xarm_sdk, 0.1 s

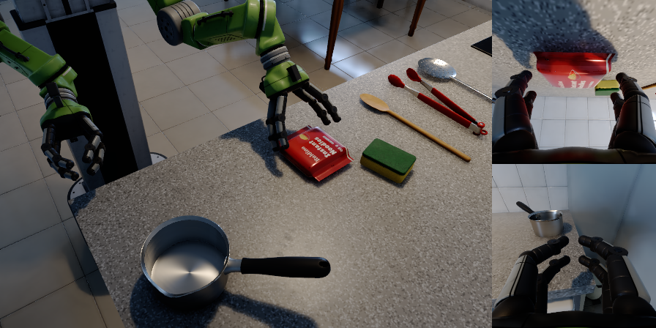R 542 -161 85, 98 -13 -18, -13 -99 2, 13, tips 18 -15 146, 18 14 147, -18 15 147, -18 -14 147. L 667 274 51, 70 3 -71, -4 100 0, 126, tips 18 72 147, 18 -72 147, -18 -72 147, -18 72 147. Camera 1124 -189 601, -58 39 -72, 56 83 1
right.set_servo_cartesian([541.5, -161.4, 84.5, 175.0, -79.8, -2.5])
right.set_gripper_position(89)
right.move_thumb(18.4, -14.7, 146.3)
right.move_index(18.4, 14.5, 146.8)
right.move_middle(-18.4, 14.9, 146.8)
right.move_ring(-18.4, -14.5, 147.1)
left.set_servo_cartesian([666.6, 273.9, 51.2, 180.0, 44.8, -177.8])
left.set_gripper_position(850)
left.move_thumb(18.4, 72.5, 147.1)
left.move_index(18.4, -72.2, 146.7)
left.move_middle(-18.4, -72.2, 146.6)
left.move_ring(-18.4, 72.1, 146.9)

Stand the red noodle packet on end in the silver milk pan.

right.set_servo_cartesian([541.4, -161.3, 85.1, 174.8, -79.8, -2.3])
right.set_gripper_position(88)
right.move_index(18.4, 14.2, 146.9)
right.move_middle(-18.4, 15.2, 146.9)
right.move_ring(-18.4, -14.4, 147.2)
left.set_servo_cartesian([669.1, 273.8, 37.3, 179.9, 45.0, -177.8])
left.set_gripper_position(844)
left.move_thumb(18.4, 70.5, 147.1)
left.move_index(18.4, -69.2, 146.7)
left.move_middle(-18.4, -69.3, 146.6)
left.move_ring(-18.4, 70.1, 146.9)
